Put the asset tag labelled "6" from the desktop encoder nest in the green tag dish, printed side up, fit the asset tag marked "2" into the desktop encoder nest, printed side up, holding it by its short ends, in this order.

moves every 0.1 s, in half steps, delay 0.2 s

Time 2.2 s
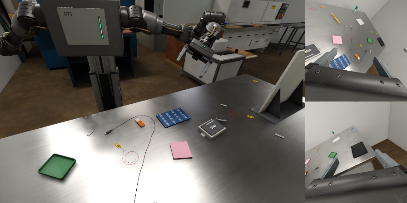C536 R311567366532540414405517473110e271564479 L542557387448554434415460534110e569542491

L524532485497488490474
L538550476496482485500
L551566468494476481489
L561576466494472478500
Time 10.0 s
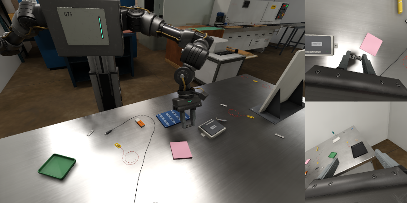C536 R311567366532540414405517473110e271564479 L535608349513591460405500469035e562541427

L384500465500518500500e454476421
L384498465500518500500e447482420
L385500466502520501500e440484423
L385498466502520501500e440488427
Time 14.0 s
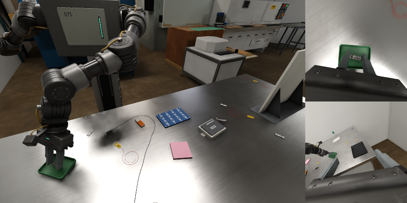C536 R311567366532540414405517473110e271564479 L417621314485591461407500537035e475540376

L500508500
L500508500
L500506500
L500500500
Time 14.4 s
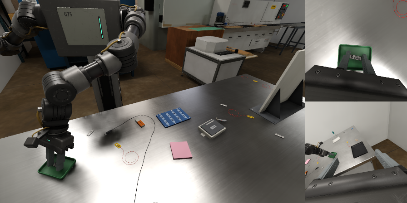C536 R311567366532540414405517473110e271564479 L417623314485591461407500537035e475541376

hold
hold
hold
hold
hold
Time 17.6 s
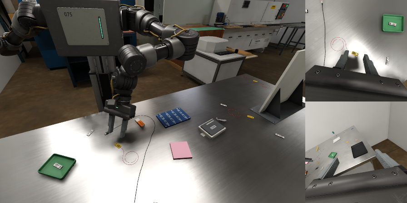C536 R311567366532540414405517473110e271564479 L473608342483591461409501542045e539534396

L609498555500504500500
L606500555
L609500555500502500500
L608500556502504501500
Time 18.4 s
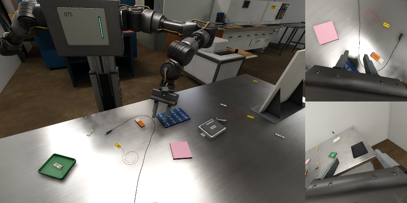C536 R311567366532540414405517473110e271564479 L517608364481591462411500545045e568530436

L609500555
L608498553500502500503
L608500553500502500500
L608500553500502500500
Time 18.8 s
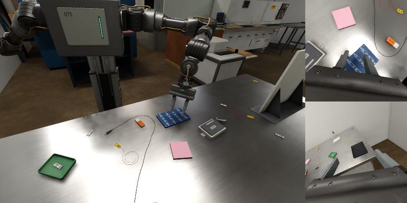C536 R311567366532540414405517473110e271564479 L541608377480591463412500547048e573526456

L606500555500502500500
L608500556501502498500
L608500553500504500500
L609500555
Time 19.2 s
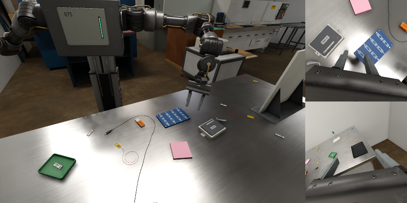C536 R311567366532540414405517473110e271564479 L563608388479591463413500549048e574523470

L606500555500502500500
L606500555501502498500
L608500556501502498500
L608500553500502500500
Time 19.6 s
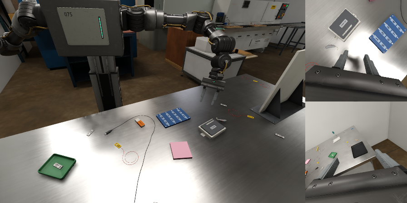C536 R311567366532540414405517473110e271564479 L585607399478591464414500551048e574521477

L600504550500502500500
L591510546
L574518535501502498500
L552526524501502498500
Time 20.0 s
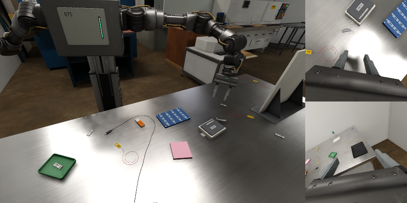C536 R311567366532540414405517473110e271564479 L604609409478590464415500552048e574522474

L535534516
L528538513
L523536512e500514473
L520532510
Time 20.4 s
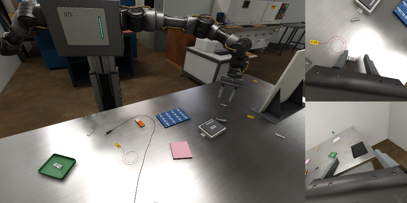C536 R311567366532540414405517473110e271564479 L611615412478591464415500553048e574527466

L514520505
L508512506500502500500
hold
L500502500
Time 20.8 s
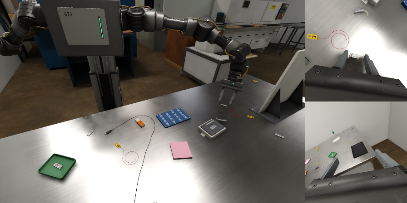C536 R311567366532540414405517473110e271564479 L614619414477591464416500554048e574529462

hold
hold
hold
hold
L498504499500498500500
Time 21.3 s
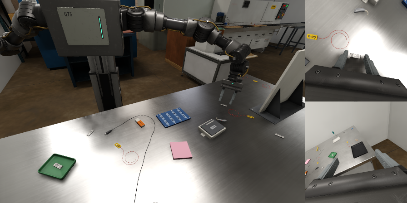C536 R311567366532540414405517473110e271564479 L614619414477591464416500554048e574529462

L500508497
L498510496
L498510496
L498510496500498500500
L498510499
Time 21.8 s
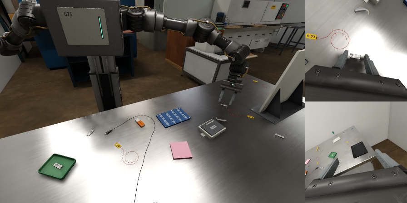C536 R311567366532540414405517473110e271564479 L614621413478591464415500553048e574530462

L500508497
L500510500
L500508500
L500506500
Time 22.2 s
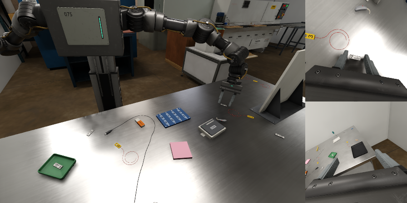C536 R311567366532540414405517473110e271564479 L613623413478591464415500552048e573531462

L500504500
L500504500
L500504500
L500500500
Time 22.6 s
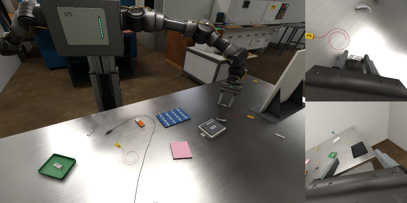C536 R311567366532540414405517473110e271564479 L613624413478591464415500552048e573532461

hold
hold
hold
hold
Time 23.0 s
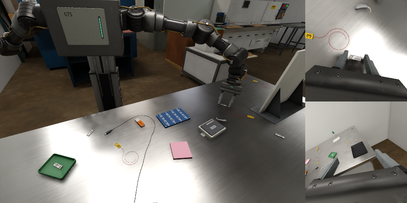C536 R311567366532540414405517473110e271564479 L613624413478591464415500552048e573532461

hold
L500498500500500500496
L500498500500500500481
hold
L500498500
hold
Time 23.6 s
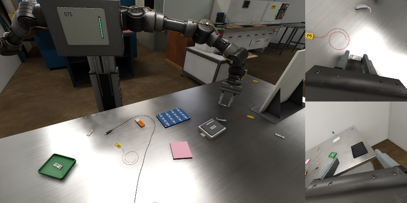C536 R311567366532540414405517473110e271564479 L613624413478591464415500552035e573531461

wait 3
L500496500
L499490502
L500480503
L502474504
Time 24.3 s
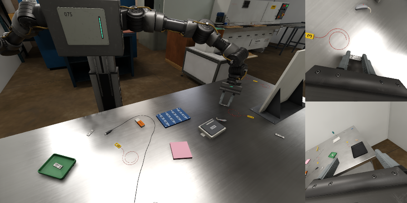C536 R311567366532540414405517473110e271564479 L613623413478591464415500552035e574531462

L504476508
L502482507
hold
hold
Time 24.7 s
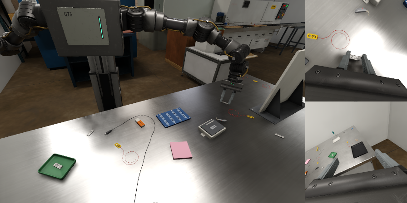C536 R311567366532540414405517473110e271564479 L614619414478591464415500552035e574529463

L500500500
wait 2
L500498500
L498494496500496500500
L493484490500490500500
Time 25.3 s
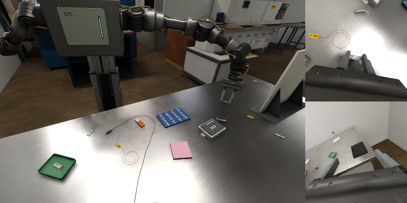C536 R311567366532540414405517473110e271564479 L614618414478591464415500552035e574529463

L486472482500482500500
L477458470500474500500
L468450459500466500500
L458456449500462500500
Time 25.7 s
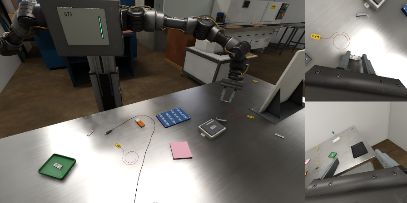C536 R311567366532540414405517473110e271564479 L612614411481591462410500544035e574525470

L453470442498460499500
L451486436497460500500
L449494432499458502500
L446498432500458500500
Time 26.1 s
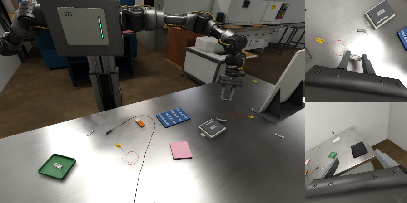C536 R311567366532540414405517473110e271564479 L604607401493591459402501519035e574521477

L444500431500458500500
L446500432500458500500
L446500432500460500500
L448500433500460500500
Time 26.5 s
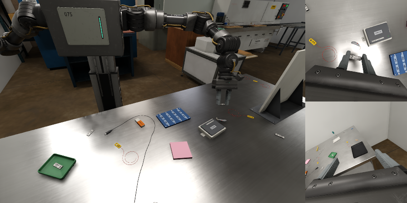C536 R311567366532540414405517473110e271564479 L593606387504591458400500490035e574523471

L450504437500462500500
L455508446500466500500
L464512458500472500500
L476518469500478500500
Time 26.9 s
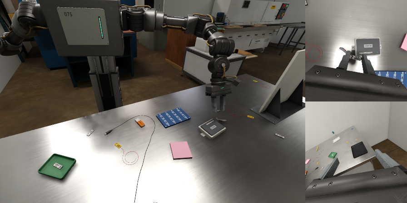C536 R311567366532540414405517473110e271564479 L583607374516591460407500464035e574526459

L482524477500484500500
L486526485500488500500e494506471
L487526488500490500500
L491520488500490500500
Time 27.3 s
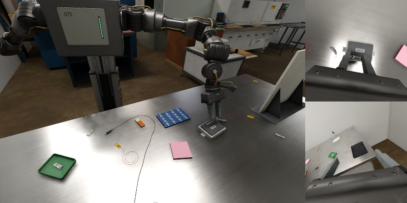C536 R311567366532540414405517473110e271564479 L578611368521591463413500451035e572529451

L493516492
L498510496500496500500
L498504499
hold
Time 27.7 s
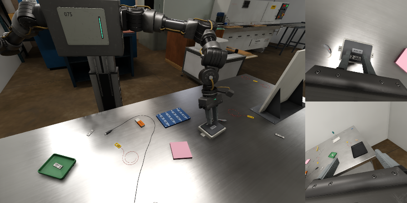C536 R311567366532540414405517473110e271564479 L576615366523591465416500446035e571530447

hold
L500500500
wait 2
L501500498
L504502495
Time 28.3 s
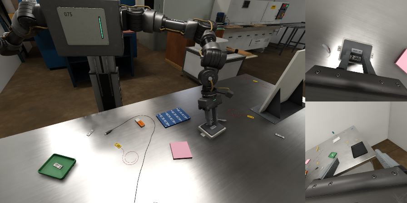C536 R311567366532540414405517473110e271564479 L576615366523591465416500445035e571530447

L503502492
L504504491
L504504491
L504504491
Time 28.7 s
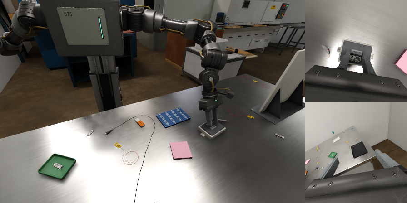C536 R311567366532540414405517473110e271564479 L577616364523591465416500445035e571530446

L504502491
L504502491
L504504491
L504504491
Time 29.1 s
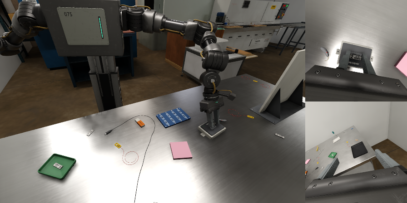C536 R311567366532540414405517473110e271564479 L578616362523591465416500445035e570531444

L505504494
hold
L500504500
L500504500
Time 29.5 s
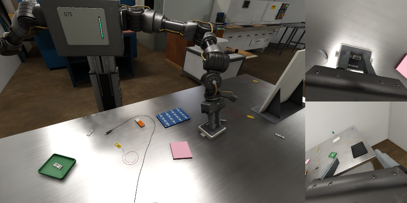C536 R311567366532540414405517473110e271564479 L579617361523591465416500445035e570532443

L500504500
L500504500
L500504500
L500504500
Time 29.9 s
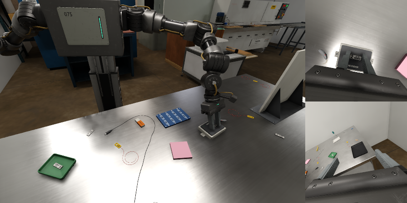C536 R311567366532540414405517473110e271564479 L579618361523591465416500445035e570532443

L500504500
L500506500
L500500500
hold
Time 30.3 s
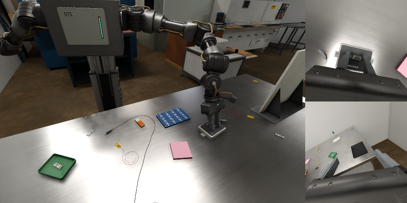C536 R310567366532540414405517473110e271564479 L579618361523590464416500445035e570532443

hold
hold
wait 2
L498498503
L495496506
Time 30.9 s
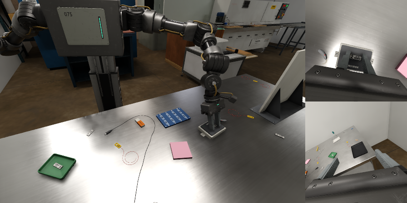C536 R311567366532540414405517473110e271564479 L579618361523591465416500445035e570532443

L493496512
L492498517
L490500520
L491502518
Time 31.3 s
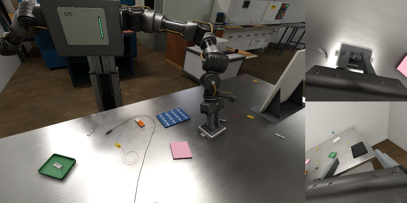C536 R311567366532540414405517473110e271564479 L578618363523591464416500445035e571532445

L493502512
L498502506500500500510
L499502502500500500509
hold
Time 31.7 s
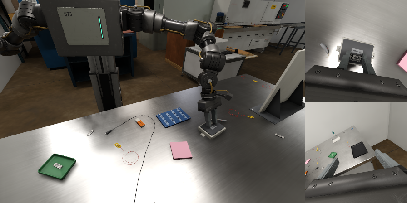C536 R311567366532540414405517473110e271564479 L576618366523590464416500445035e571531447

hold
hold
hold
hold
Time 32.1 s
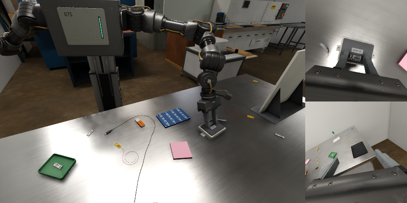C536 R311567366532540414405517473110e271564479 L576618366523591464416500445044e571531447

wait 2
L503498500
hold
L501500498
L501504498
hold
L500504500
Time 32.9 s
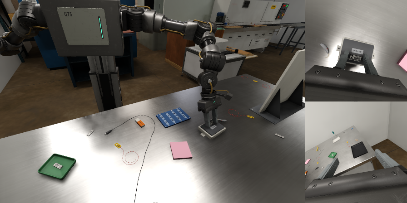C536 R311567366532540414405517473110e271564479 L576618366523591464416500445044e571531446

L500500500
hold
hold
hold
hold
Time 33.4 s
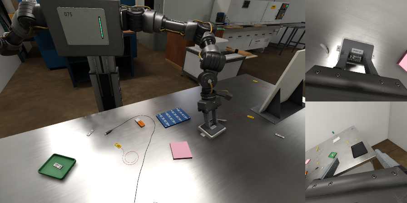C536 R311567366532540414405517473110e271564479 L576618366523591464416500445044e571531447

hold
L500498500
L500498500500500500485
hold
L500498500
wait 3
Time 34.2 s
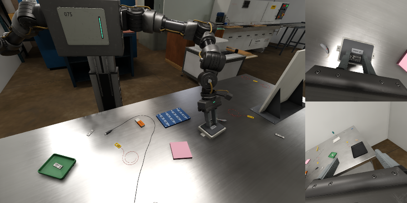C536 R311567366532540414405517473110e271564479 L576618366523591464416500445035e571531447

L500500500500500500494
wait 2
L500496500
L500490500
L500486500
L500486500
hold
L500496500
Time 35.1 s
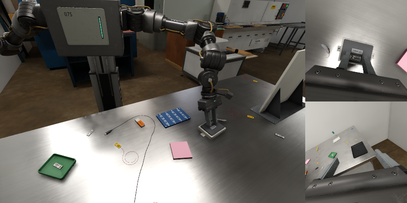C536 R311567366532540414405517473110e271564479 L576616366523591464416500445035e571531447

hold
hold
L501502498
L504502495
L503504492
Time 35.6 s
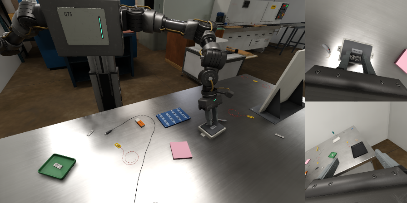C536 R311567366532540414405517473110e271564479 L576615366523590464416500445035e571530447

L504504491
L506504489
L506504489
L503504490
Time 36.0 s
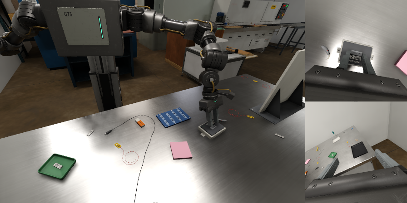C536 R311567366532540414405517473110e271564479 L578616363523591465416500445035e571531445

L503504490
L504502491
L505502494
L502504497
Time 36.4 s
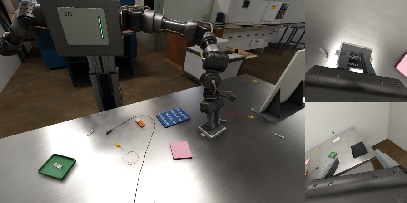C536 R311567366532540414405517473110e271564479 L578617362523591465416500445035e570532443

hold
L498504499
L498504499
L500504500
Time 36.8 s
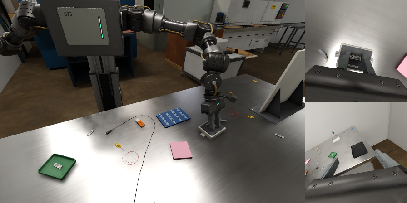C536 R311567366532540414405517473110e271564479 L578618361523591464416500445035e570532443

L500504500
L500504500
L500504500
L500500500
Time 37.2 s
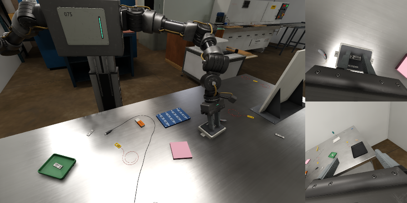C536 R311567366532540414405517473110e271564479 L578618361523590464416500445035e570532443

hold
hold
hold
hold
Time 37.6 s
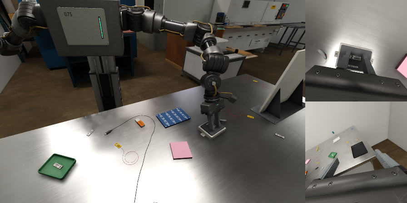C536 R311567366532540414405517473110e271564479 L578618361523591464416500445035e570532443

hold
hold
hold
L502500501
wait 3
L500500500500500500510
L500500500500500500507
hold
hold
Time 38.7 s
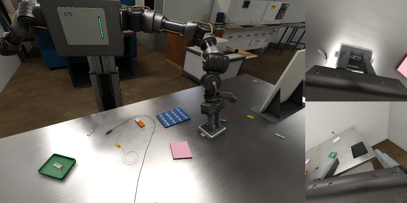C536 R311567366532540414405517473110e271564479 L579618361523591464416500445044e570532443

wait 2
L500496500500500500516
L499486502
L498474503500500500518
L495462506
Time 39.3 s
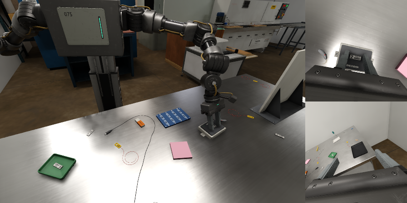C536 R311567366532540414405517473110e271564479 L579618361523591464416500445047e570532443

L493454512
L492456514
L492462511
L495478506
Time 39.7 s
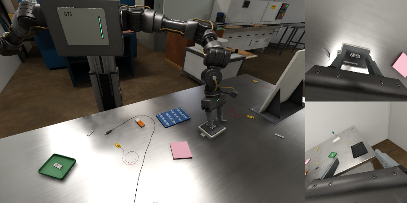C536 R311567366532540414405517473110e271564479 L578610363523590464416500445060e571529446

L498490503
hold
hold
L500500500
